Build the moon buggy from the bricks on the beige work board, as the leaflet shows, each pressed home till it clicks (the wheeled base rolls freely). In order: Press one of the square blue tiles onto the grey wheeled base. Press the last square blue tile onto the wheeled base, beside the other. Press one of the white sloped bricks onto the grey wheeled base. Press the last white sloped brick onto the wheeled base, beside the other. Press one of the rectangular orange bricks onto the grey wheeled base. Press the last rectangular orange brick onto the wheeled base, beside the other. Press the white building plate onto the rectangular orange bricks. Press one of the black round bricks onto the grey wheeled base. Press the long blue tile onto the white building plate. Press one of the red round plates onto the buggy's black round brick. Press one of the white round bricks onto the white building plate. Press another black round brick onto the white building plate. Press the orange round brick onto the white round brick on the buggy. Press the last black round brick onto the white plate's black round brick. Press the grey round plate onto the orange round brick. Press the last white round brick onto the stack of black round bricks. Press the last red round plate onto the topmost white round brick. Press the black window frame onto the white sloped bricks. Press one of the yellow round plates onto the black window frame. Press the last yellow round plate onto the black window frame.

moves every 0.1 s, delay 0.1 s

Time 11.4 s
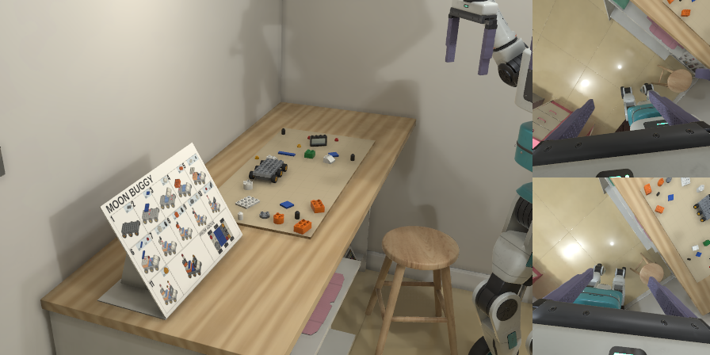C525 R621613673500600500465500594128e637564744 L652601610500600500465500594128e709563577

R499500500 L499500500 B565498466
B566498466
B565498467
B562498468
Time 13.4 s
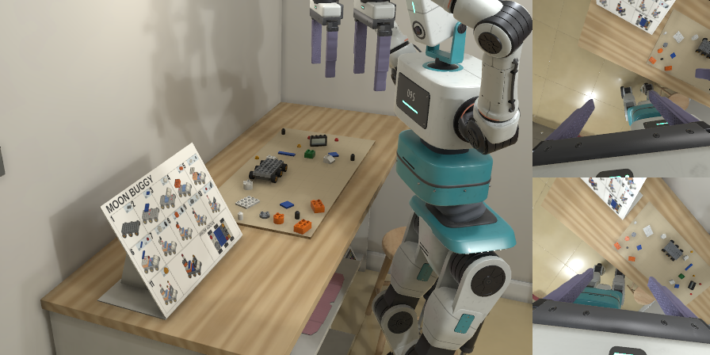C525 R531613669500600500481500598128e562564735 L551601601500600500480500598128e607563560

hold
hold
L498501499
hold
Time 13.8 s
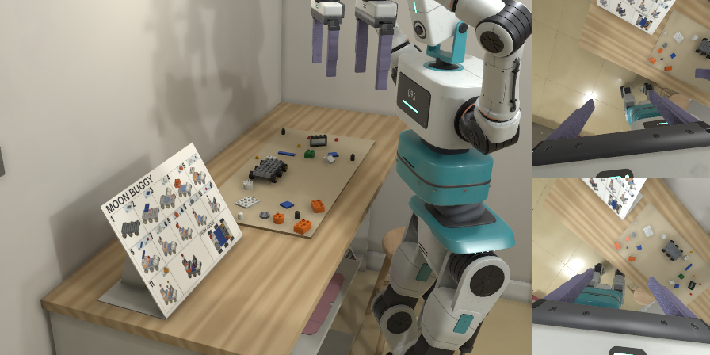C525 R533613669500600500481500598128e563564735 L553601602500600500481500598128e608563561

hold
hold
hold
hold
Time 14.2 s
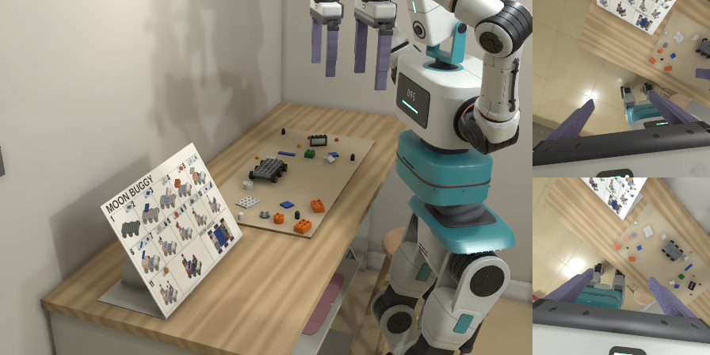C525 R533613669500600500481500598128e563564735 L553601602500600500481500598128e608563560

R500501500
R497503501500501500500
R493508503500503499500e492506503
R489515504500505499500e485511505
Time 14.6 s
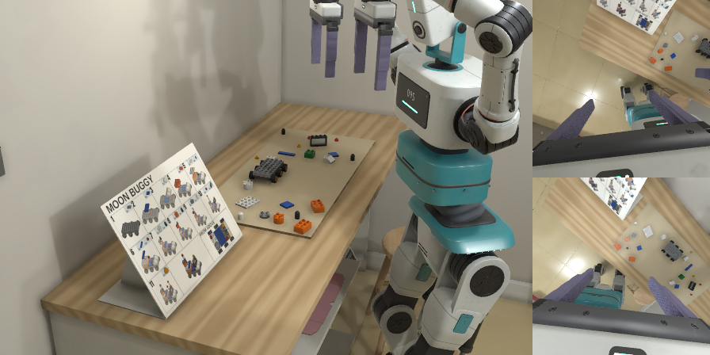C525 R532613669500600500481500598128e562564736 L553601602500600500481500598128e608563560

R485521506500506499500e481515507
R482527508500508498500e479519509
R480532509500510498500e476524511
R478537510500512499500e474529513
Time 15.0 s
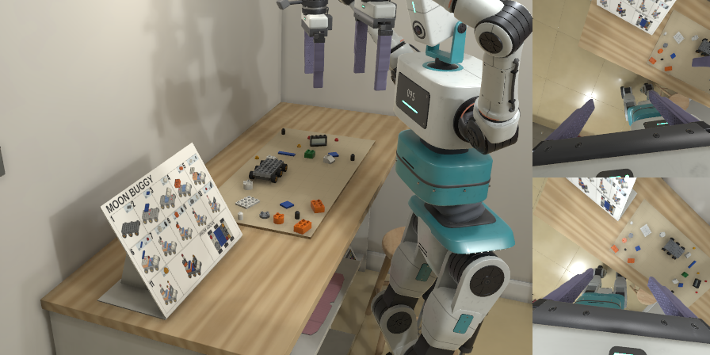C525 R526622672502600500491500600128e554571739 L553601602500600500481500598128e608563560

R477542511500513499500e475534515
R478546513500514499500e477538516
R479549514500516499500e479541518
R481551516499517499500e482543519
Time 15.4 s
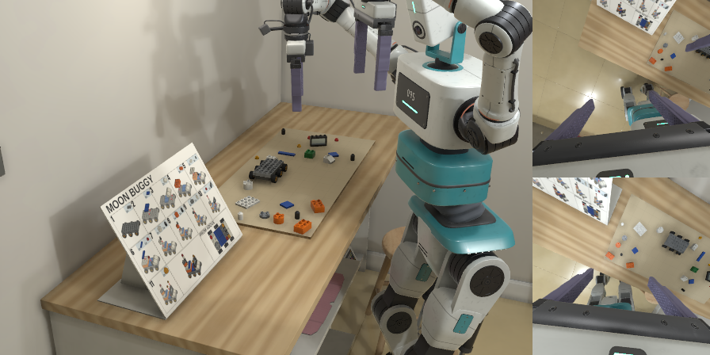C525 R515644678505600499514500599128e541591747 L553601602500600500480500598128e608563560

R483553517499518500500e487544520
R486553519500518500500e492544520
R489552519501518501500e496542519
R491549520501518501500e500540519
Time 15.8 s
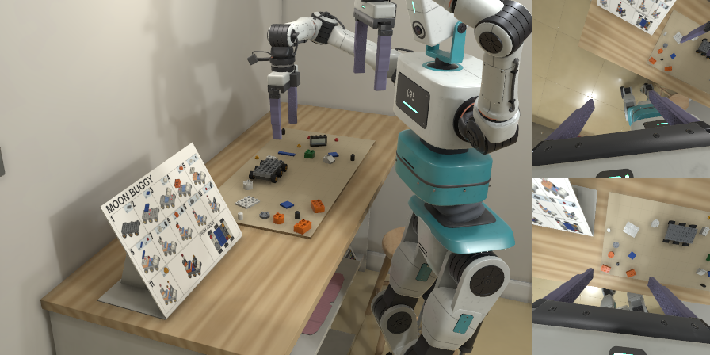C525 R508667685505600497541500591128e537610755 L553601602500600500480500598128e608563560

R494545521501518501500e504536519
R497542521501517502500e507532518
R499537519501515502500e508530516
R500531518501513501500e508525513
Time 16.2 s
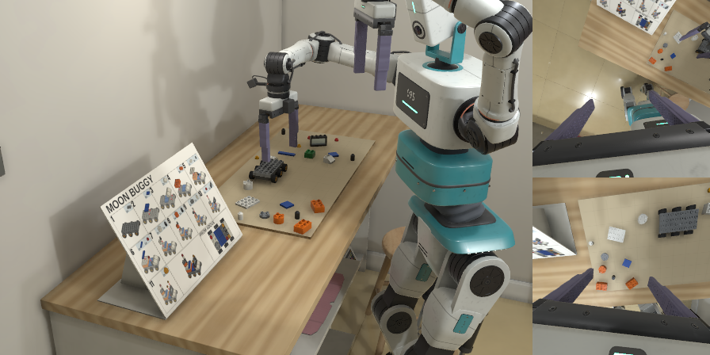C525 R505685694503600498562500579128e538622762 L553601602500600500481500598128e608563560

R500526516502511501500e507518511
R501520513502508501500e507513508
R501514510501506501500e506509507
R501508506e504506504
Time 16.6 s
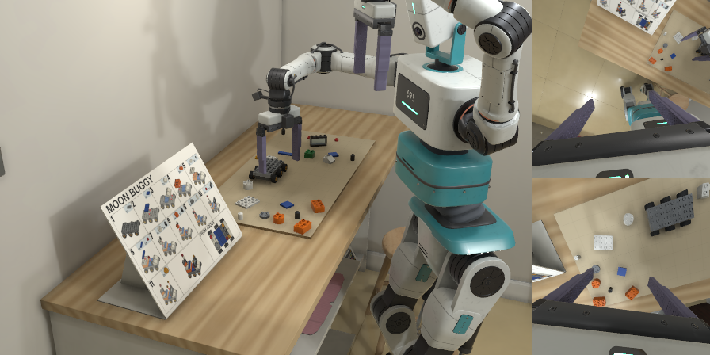C525 R505697701501600500574500567128e542631766 L553601602500600500481500598128e608564561

R500503502500501501500
R500501500
hold
hold
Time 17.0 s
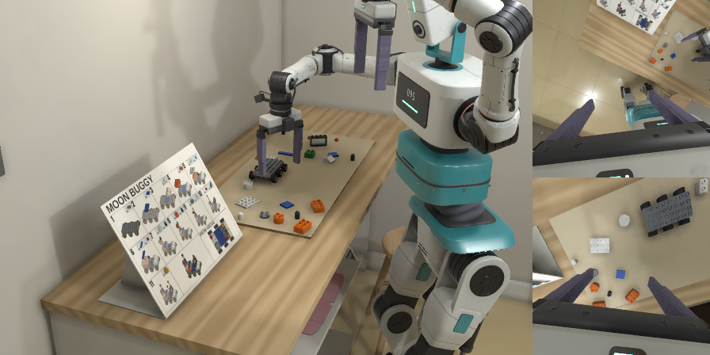C525 R506699702500600500576501565128e543632768 L553601602500600500481500598128e608563560

R502507497
R505515494500500499460
R509526491501500499460
R510533488501500500460
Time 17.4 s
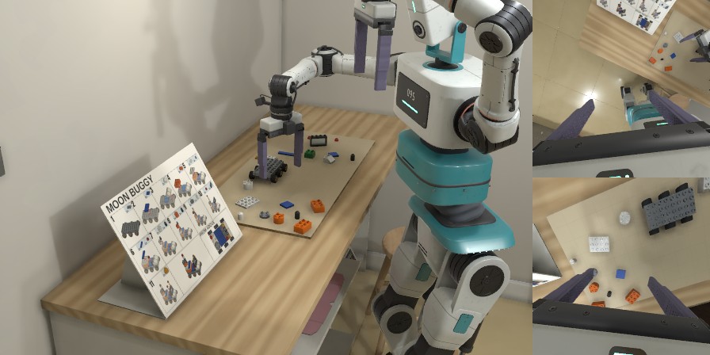C525 R507704700500600500576500564128e542635766 L553601602500600500481500598128e608563560

R509528489500500500460
R506519493499500500460
R503509497500500500460
R501503499500500500460
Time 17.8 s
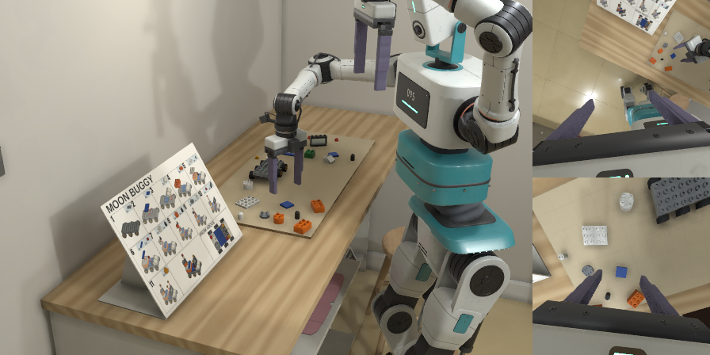C525 R511715697501600500576499564086e541639764 L553601602500600500481500598128e608563560

R500500500500500500469
hold
hold
hold
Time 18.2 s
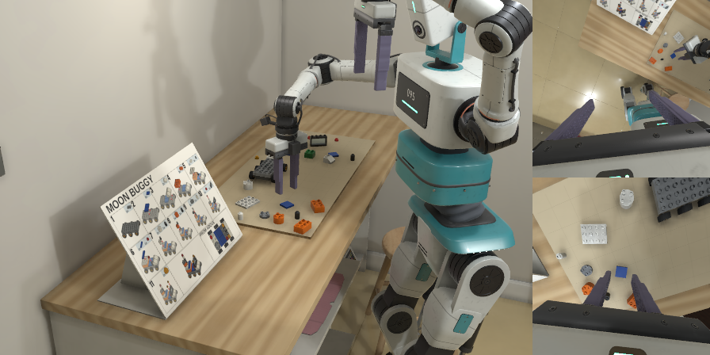C525 R511715696501600501576499564048e541639764 L553601602500600500481500598128e608563560

hold
hold
R500508499
R501516499
R502521499
